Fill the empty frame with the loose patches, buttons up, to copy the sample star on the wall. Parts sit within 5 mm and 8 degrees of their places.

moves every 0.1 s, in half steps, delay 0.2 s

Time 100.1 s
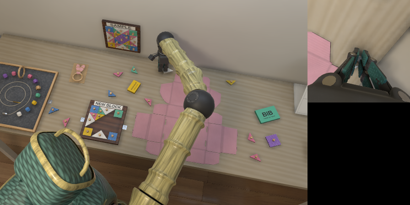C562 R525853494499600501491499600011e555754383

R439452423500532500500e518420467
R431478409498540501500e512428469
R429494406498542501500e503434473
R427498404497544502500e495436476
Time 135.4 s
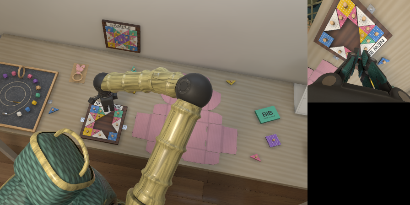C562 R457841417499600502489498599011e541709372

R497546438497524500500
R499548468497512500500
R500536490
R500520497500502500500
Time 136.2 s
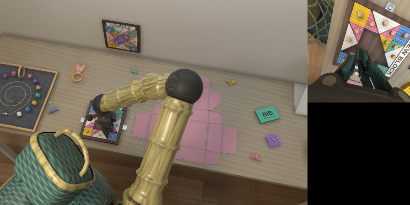C562 R457852403499600500509500600011e533706373

R500508500
R502514499
R502516499
R502510499
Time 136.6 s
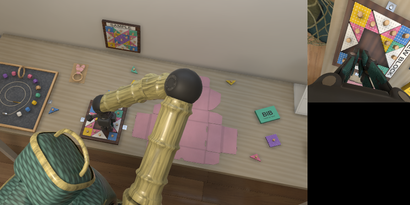C562 R457854403500600500509500600011e533706374

R503506498
R505502496
hold
hold
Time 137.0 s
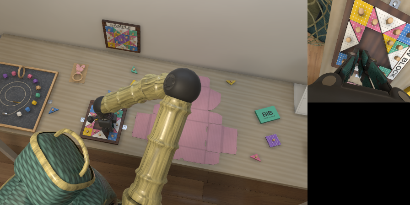C562 R458855402500600500509500600011e532707374

hold
R500500500500500500510
R500500500500500500505
hold
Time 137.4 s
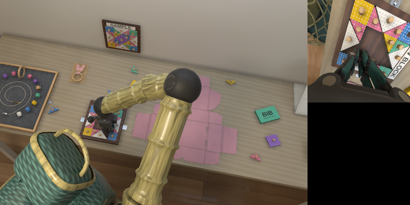C562 R458855402499600500509500600014e532707374

hold
hold
hold
R500488500
R502466499e520486483
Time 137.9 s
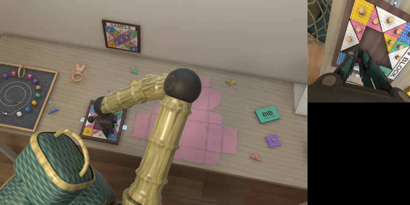C562 R458856402499600500509500600016e532707374

R519444496500498500506e543474464
R553432491e569466442
R585442485e590470427
R609466480500498500500e600482424
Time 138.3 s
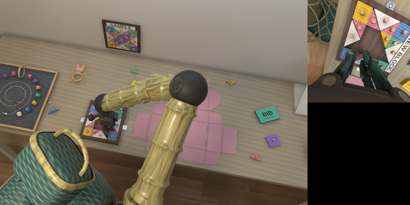C562 R463845402500600501508500600022e541702366

R621488478500496500500e602496425
R626498479e598502423
R627500477499496498500e594508419
R627500477499496498500e590510417
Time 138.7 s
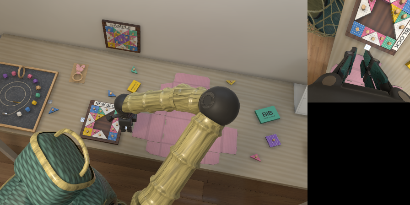C562 R488840397499600501506499600022e562700350

R627502477499496498500e585512413
R625502478e580516409
R625502478499498498500e575518406
R626500479499496498500e567520406
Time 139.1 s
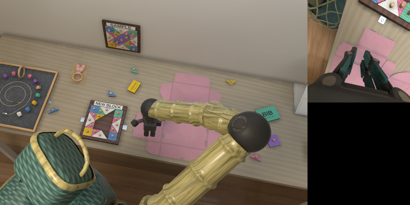C562 R515841392499600501504499600022e582703330

R626500479e562522405
R625502478500496497500e557524406
R625502478500496497500e552526405
R626500479499496498500e544528408
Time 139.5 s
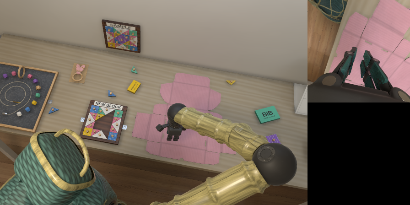C562 R542841388499600501501499600022e596708309

R627500481e538530413
R628502478499496498500e534532418
R628500478e529532422
R626500479500496497500e524532428
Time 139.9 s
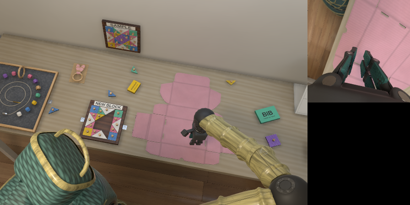C562 R569841383498600501498499600022e605715289

R626500479e521534435
R626500479500498497500e517532443
R628500478498496497500e515532449
R626500479e514532458
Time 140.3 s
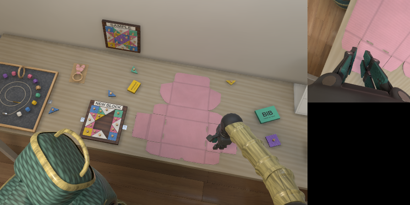C562 R596841378499600501496499600022e610723274

R626504479499496498500e512532466
R625508481e509526476
R609520482500498497500e509528486
R582534487e510528500
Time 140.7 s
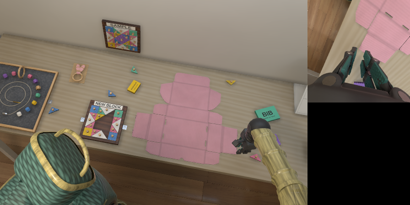C562 R623842374498600501493499600022e613730266

R553542491
R523538498
R506526501
hold
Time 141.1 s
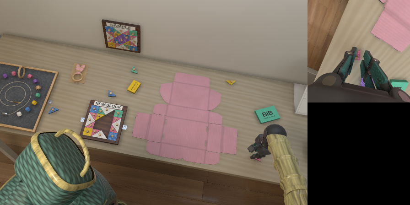C562 R636850371499600501492499600022e615735266

hold
R498498501
hold
R497498502500498500500
R497500502
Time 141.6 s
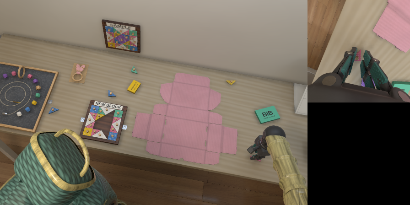C562 R636851371500600501493499600022e615735267

R494508499
R494518492
R495520494
R498516497
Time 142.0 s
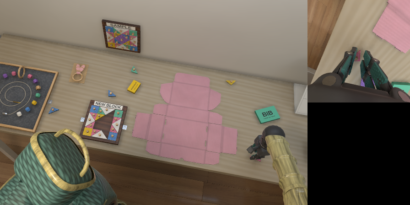C562 R635852371500600501492499600022e615736267

R498514501
R500514500500498500485
hold
R500502500
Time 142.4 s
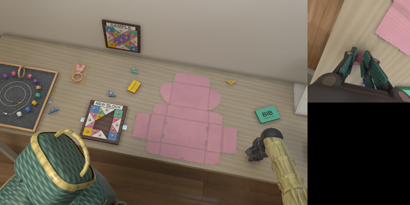C562 R635856371500600501491499600022e616737269

R500500500
hold
hold
R498474501500502500500e499496488
R491448504500504500500e494484482
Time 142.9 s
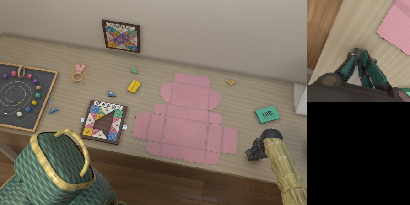C562 R635857371500600501491499600011e616737269

R459430512500510500500e489468488
R425428526499520498500e484454505
R396448537499532498500e482450530
R378474543498540501500e481448551
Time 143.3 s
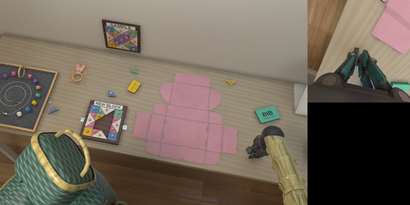C562 R630846372500600502497498600011e614731266

R373492543498542501500e478450568
R373498543500542500500e476454575
R372500542501544502500e471454578
R372498542501544502500e465454585
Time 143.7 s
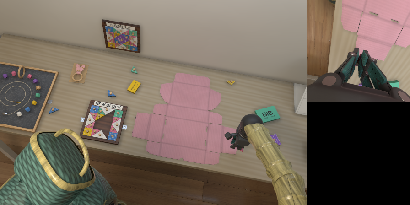C562 R604841381501600500525500597011e609720280

R373498543501542502500e462456590
R374500545501542502500e455458595
R376500544500544503500e448458598
R375500542500544503500e442460600
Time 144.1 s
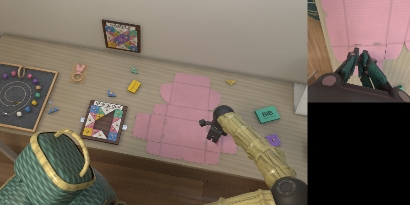C562 R577841390501600501555499584011e600710300

R375498542501542502500e435462597
R376500541501542502500e428464598
R378500543501544502500e421466595
R378498543501544502500e414468593
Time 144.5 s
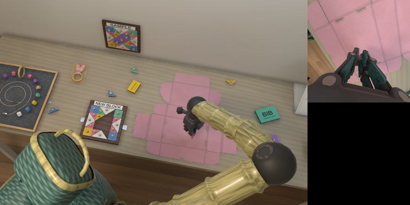C562 R551841399501600500578500562011e585701321

R376500541501544502500e409472589
R376498541501544502500e401474585
R376500541501542502500e398478580
R378500540501542502500e393480574
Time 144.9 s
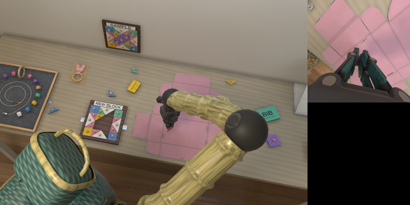C562 R524841408500600500594500533011e565694341

R378498540501544502500e391482568
R378498540501544502500e389486562
R377498538501542502500e387490556
R377500538501542502500e387494548
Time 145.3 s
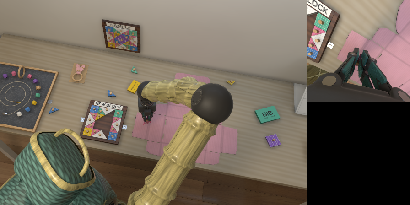C562 R498841416500600500600500502011e541690356

R377506538503542500500e384500545
R384514535503540500500
R406530527501532502500
R434546518501520502500
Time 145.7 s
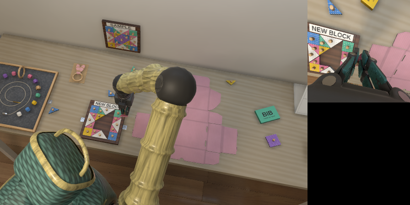C562 R472842424500600501596500471011e515690366

R467548509501510502500
R491538504
R498520501
hold
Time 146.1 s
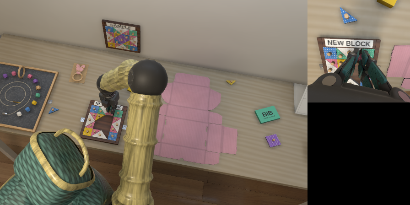C562 R460851427500600500591500458011e504695373

hold
hold
R504502502
R505506504
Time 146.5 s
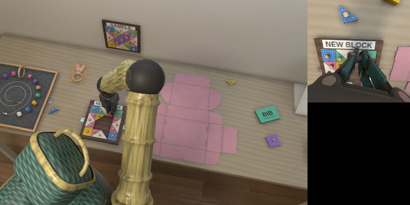C562 R460852427500600501591500458011e503696373

R504508502
R501510502
R501510502
R502510503
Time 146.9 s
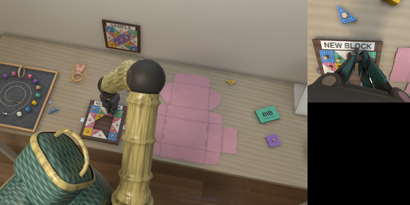C562 R461854428500600501591500458011e504697374

R504506502
R504504502
hold
R501500502
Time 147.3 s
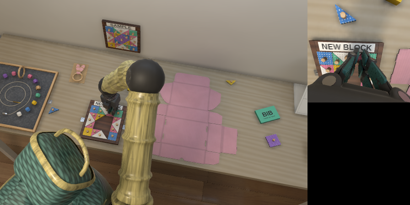C562 R461856428500600501591501458011e503698375

hold
hold
R500500500500500500510
R500500500500500500505
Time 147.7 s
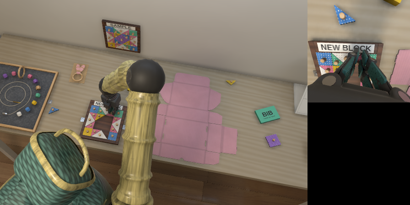C562 R461856428500600501591500458011e504698375

hold
hold
R500494500
R500474500e516488488
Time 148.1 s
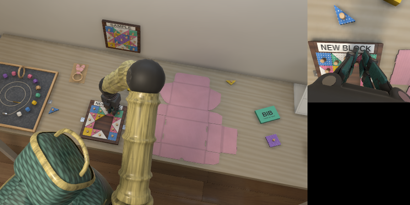C562 R462856429500600501591500458016e504698375

R502452506502498499506
R513434538504494499500
R523432572509490498500
R535454601514484495500e527506500
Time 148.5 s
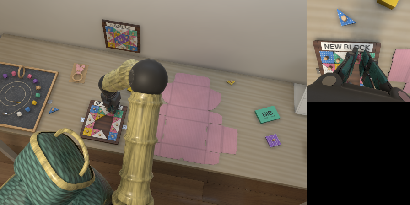C562 R462849430500600502591500459022e507694371

R540478615517478493500e519524516
R540494619520476493500e515534524
R542498621521476495500
R542500621522476496500
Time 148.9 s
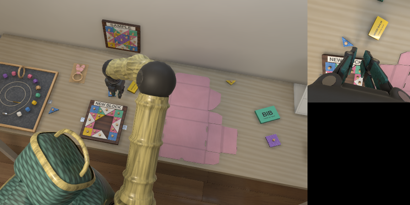C562 R469840452503599512596501472022e513698374

R542500621523478498500
R543504620523478498500e528554529
R541510614522478496500e534562530
R534526594519482499500e525564531
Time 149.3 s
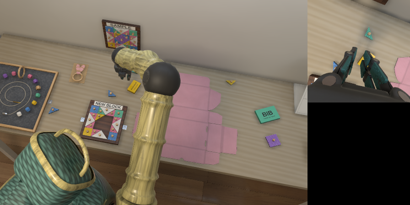C562 R478840478502596527599501488022e519708379

R524542569513488501500
R513544538507494500500
R502538513
R497522500
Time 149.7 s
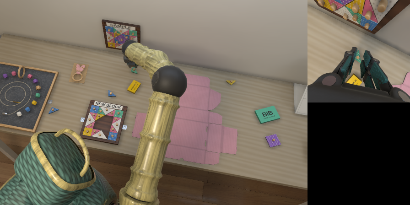C562 R485846496499593537600501500022e523721385

hold
hold
R500514500
R500528503
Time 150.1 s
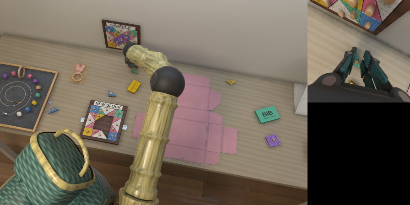C562 R485850496499593538600501500022e522722386

R500530503
R498520501502498499485
hold
R499502496500500500500
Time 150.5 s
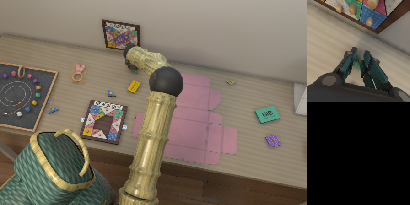C562 R485855497499593538600501500022e520725388

hold
hold
hold
hold
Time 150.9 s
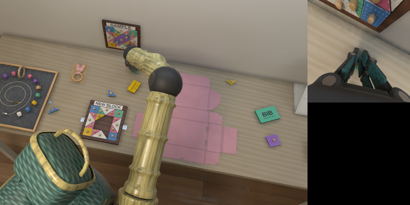C562 R485855496499592538600501501010e520725388

hold
R499476498
R497450492500494500500e521472482
R490432470500476500500e554462468
R483434446500454500500e587468456
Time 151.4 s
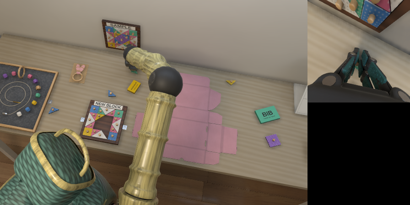C562 R485852496499592538600501501010e522722386

R473454423498428501500
R465474409498410501500
R465490402498404501500
R467498400497402502500e634590466
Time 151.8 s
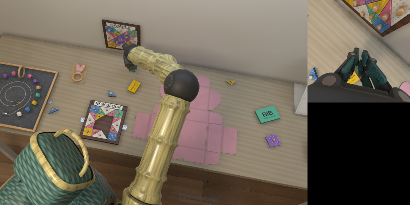C562 R480840483485592535592499540010e544719377

R467502398497400502500e618600471
R469504396497398502500e589594477
R468502395498398501500e561582485
R468500395498398501500e540570493
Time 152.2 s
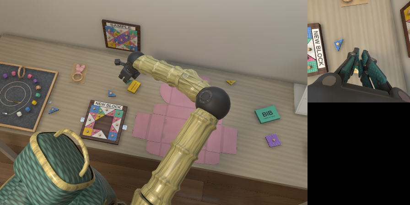C562 R473839462466593516542499591010e567736370

R468500395497398500500e521556502
R469502396497398500500e505546511
R470502398497400500500e493532515
R470502395497398500500e484524519
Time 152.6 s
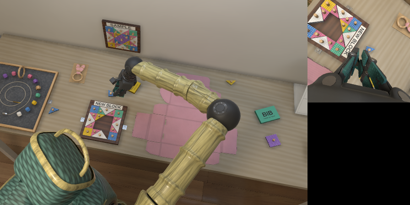C562 R467839439464593490469499595010e573748369

R470502395497398500500e475516523
R471502397497398500500e468512528
R473506399497400500500e462506530
R472510401497406500500e458502531
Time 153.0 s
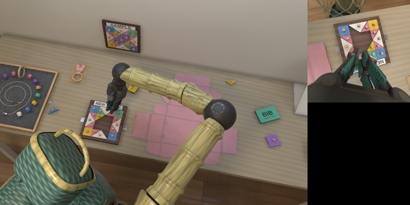C562 R461840417481593469413499549010e568751374

R476526413497424500500e461510528
R482542431497448500500e471522524
R490546460497472500500e479522518
R495538486500490500500e488520511
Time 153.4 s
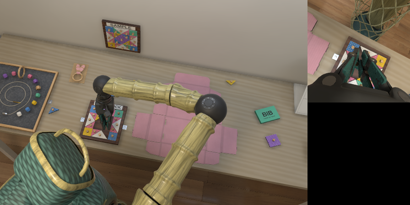C562 R456844398503593463401499490010e561753379

R499522498e498514504
hold
hold
hold
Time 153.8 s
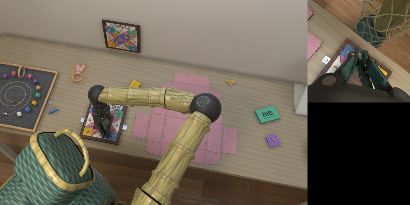C562 R455850394506593463402499482010e560756381

R499502498
R500504497
R500508497
R500510500
